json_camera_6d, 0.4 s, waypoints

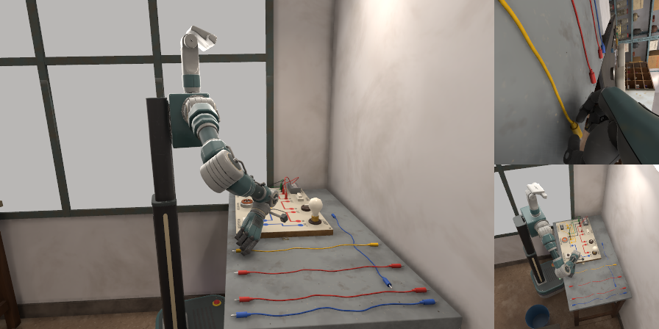R -24 307 1007, -60 79 15, 5 22 -97, 9, tips 17 30 107, 18 64 108, 6 43 74, -10 40 66, -22 39 60. Base. Camera 1323, -2 -98 -22
{"arm": {"position": [-0.024, 0.307, 1.007], "rotation": [0.802, 0.573, 0.171, 0.048, 0.224, -0.973], "gripper": 0.009, "thumb": [0.017, 0.030, 0.107], "index": [0.018, 0.064, 0.108], "middle": [0.006, 0.043, 0.074], "ring": [-0.010, 0.040, 0.066], "little": [-0.022, 0.039, 0.060]}, "base": [0.000, 0.000, 0.000]}

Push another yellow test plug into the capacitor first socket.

{"arm": {"position": [-0.024, 0.314, 1.009], "rotation": [0.801, 0.573, 0.172, 0.048, 0.224, -0.973], "gripper": 0.009, "thumb": [0.018, 0.031, 0.107], "index": [0.018, 0.064, 0.108], "middle": [0.006, 0.043, 0.074], "ring": [-0.010, 0.040, 0.066], "little": [-0.021, 0.039, 0.059]}, "base": [0.000, 0.000, 0.000]}
